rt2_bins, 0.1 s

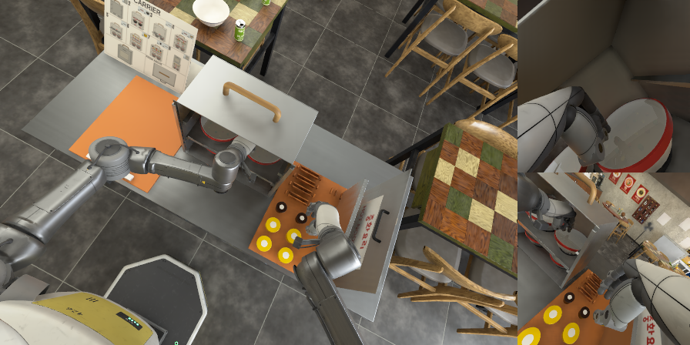R 583 -355 308, 0 0 -100, 98 19 0, 28, tips 15 28 134, 25 72 135, 6 73 135, -11 43 71. L 785 -77 223, 50 -2 -87, -87 5 -50, 0, tips 22 -47 87, 19 -52 134, 7 -47 80, -11 -44 72. Base. Camera 334 -156 1077, 37 1 -93, 45 -87 17

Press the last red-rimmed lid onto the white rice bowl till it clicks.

0 128 128 128 128 128 128 187 128 128 128 128 128 128 128 128 128 128 128 128 128 127 124 127 128 127 255 128 128 128 128 128 128 128 128 128 128 128 128 128 128 128
